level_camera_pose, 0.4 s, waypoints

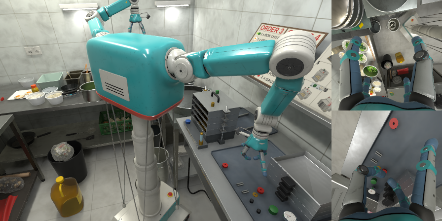R 361 607 581, -6 100 -6, 100 6 7, 11, tips 0 -12 112, 92 0 112, 0 12 112, -96 0 108. L -208 210 1403, 0 100 0, 76 0 -65, 126, tips 0 73 123, 73 0 123, 0 -73 123, -73 0 123. Base. Camera 746, -1 52 86, 100 2 0
R590652395494600494600506507011t500500500i500500500m500500500r500500500 L448552601500600500576500435126t500500500i500500500m500500500r500500500 B500500500

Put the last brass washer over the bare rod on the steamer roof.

R589660387497600497587501451033t500489499i504500496m500511499
